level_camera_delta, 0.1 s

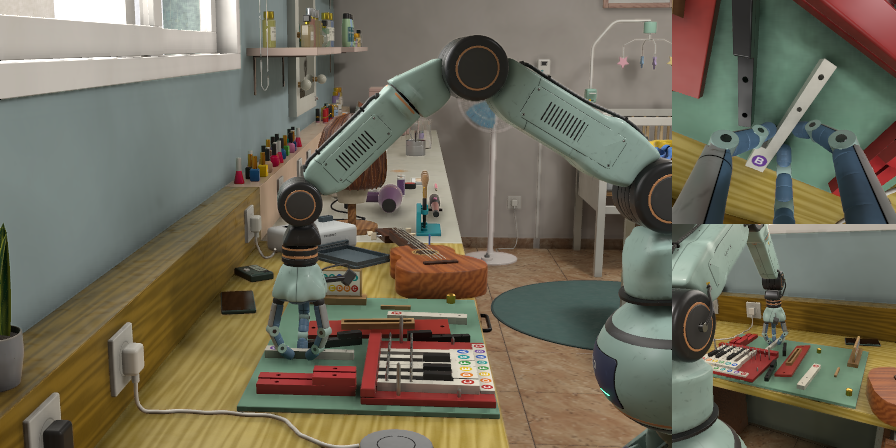R -62 496 1413, -1 100 0, -10 0 -100, 22, tips 0 -19 147, 17 10 146, -17 10 146. Base. Camera 521, 0 20 98, 100 1 0

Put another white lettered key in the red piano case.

R500500500500500500483t500503499i497498500m503498500
